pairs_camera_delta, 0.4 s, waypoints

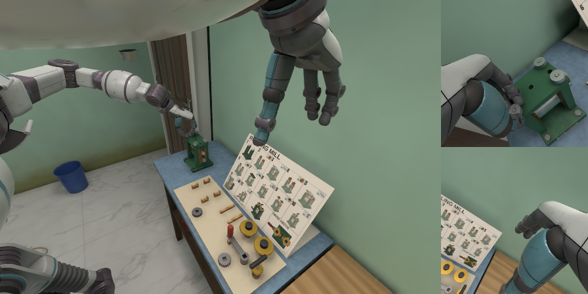R 122 -40 336, 1 83 56, 83 -32 45, 119, tips 21 -14 152, 30 130 154, 6 130 155. L -184 -73 1079, 1 83 56, -93 21 -29, 14, tips 22 -41 153, 35 -75 155, 8 -75 154. Camera 721, -1 -83 -56

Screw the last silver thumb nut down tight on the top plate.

R: position x=+0 y=+1 z=-1 rotation rx=+0.0 ry=+0.0 rz=+0.2 thumb thumb_x=+0 thumb_y=+0 thumb_z=+0 | L: position x=+0 y=+0 z=+1 rotation rx=+0.0 ry=+20.1 rz=+13.4 grip=-14 thumb thumb_x=+2 thumb_y=-27 thumb_z=-10 index index_x=-3 index_y=+13 index_z=-4 middle middle_x=-1 middle_y=+11 middle_z=-5
